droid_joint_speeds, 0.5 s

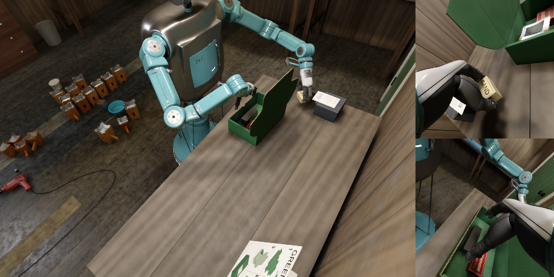R joints 57 26 -51 106 81 -82 -23, 403 -27 951, -14 4 -99, 3 100 3, 96, tips 15 -12 123, 21 104 125, 4 106 126. L joints 47 43 -40 83 72 -55 -25, 578 250 871, 8 -7 -99, -73 68 -11, 59, tips 16 -15 125, 21 -93 128, 3 -85 125. Torso joints 310. Base. Camera 910 -765 1804, -46 42 -79, 75 66 -9

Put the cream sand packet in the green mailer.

[-0.10, 0.18, 0.07, 0.21, -0.07, 0.07, 0.19, 0.00, 0.000, 0.010, 0.003, 0.000, -0.011, 0.004, 0.000, -0.004, 0.000, -0.18, 0.24, 0.17, 0.24, 0.42, -0.04, -0.26, 0.54, 0.000, 0.000, 0.000, 0.000, 0.000, 0.000, 0.000, 0.000, 0.000, 0.000, 0.000, 0.000, 0.000]
